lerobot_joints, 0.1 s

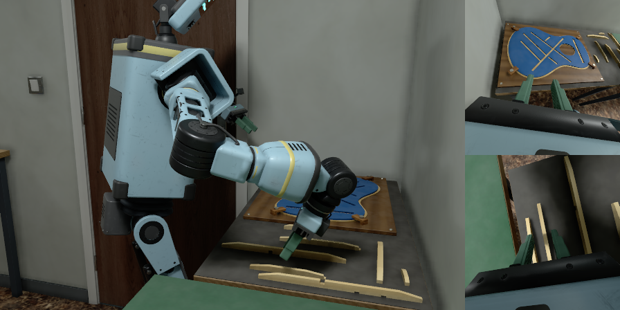R joints -48 67 43 100 -90 101 -147, 143 -566 912, -37 30 -88, 64 77 -1, 36. L joints 23 32 -12 137 58 -80 172, 390 137 1060, 47 -66 -58, -82 -57 -1, 36. Torso joints 510. Base. Camera -332 -1340 1360, 39 89 -24, 92 -40 0
{"right_j1.pos": -47.7, "right_j2.pos": 66.5, "right_j3.pos": 43.3, "right_j4.pos": 99.7, "right_j5.pos": -90.3, "right_j6.pos": 101.0, "right_j7.pos": -147.0, "right_grip.pos": 32, "left_j1.pos": 23.4, "left_j2.pos": 31.8, "left_j3.pos": -11.7, "left_j4.pos": 137.1, "left_j5.pos": 58.4, "left_j6.pos": -80.4, "left_j7.pos": 172.2, "left_grip.pos": 33, "t1.pos": 510.3, "forward.pos": 0.0, "left.pos": 0.0, "turn_left.pos": 0.0}

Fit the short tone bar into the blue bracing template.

{"right_j1.pos": -47.3, "right_j2.pos": 66.8, "right_j3.pos": 41.1, "right_j4.pos": 99.1, "right_j5.pos": -90.5, "right_j6.pos": 99.2, "right_j7.pos": -147.2, "right_grip.pos": 32, "left_j1.pos": 23.4, "left_j2.pos": 31.8, "left_j3.pos": -11.7, "left_j4.pos": 137.1, "left_j5.pos": 58.4, "left_j6.pos": -80.4, "left_j7.pos": 172.2, "left_grip.pos": 33, "t1.pos": 510.3, "forward.pos": -0.3, "left.pos": 0.0, "turn_left.pos": 0.0}
